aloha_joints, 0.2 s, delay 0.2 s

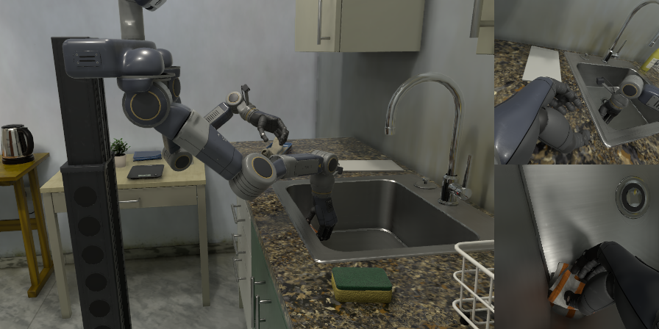R joints 0 54 -58 43 45 -82 83, 544 -5 776, -40 47 -79, 53 -59 -62, 29, tips 15 25 124, 21 69 125, 4 70 125, -13 70 121, -28 72 109. L joints 71 29 -47 108 76 -84 22, 456 204 1033, 0 -82 -57, -100 0 0, 41, tips 15 -19 124, 21 -75 125, 4 -75 125, -13 -76 121, -28 -78 109. Torso joints 599. Base. Camera 190 -1165 1334, 12 95 -27, 99 -13 -1
[1.235, 0.506, -0.815, 1.882, 1.331, -1.468, 0.388, 0.43, 0.015, -0.019, 0.124, 0.021, -0.075, 0.125, 0.004, -0.075, 0.125, -0.013, -0.076, 0.121, -0.028, -0.078, 0.109, 0.008, 0.945, -1.004, 0.752, 0.779, -1.431, 1.455, 0.31, 0.015, 0.025, 0.124, 0.021, 0.069, 0.125, 0.004, 0.070, 0.125, -0.013, 0.070, 0.121, -0.028, 0.072, 0.109, 0.599, 0.000, 0.000, 0.000]

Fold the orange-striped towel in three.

[1.235, 0.506, -0.815, 1.882, 1.331, -1.468, 0.388, 0.43, 0.015, -0.019, 0.124, 0.021, -0.075, 0.125, 0.004, -0.076, 0.125, -0.013, -0.075, 0.121, -0.028, -0.078, 0.109, -0.002, 0.950, -1.001, 0.720, 0.782, -1.427, 1.441, 0.22, 0.015, 0.029, 0.124, 0.021, 0.064, 0.125, 0.004, 0.065, 0.125, -0.013, 0.065, 0.121, -0.028, 0.066, 0.109, 0.599, 0.000, 0.000, 0.000]
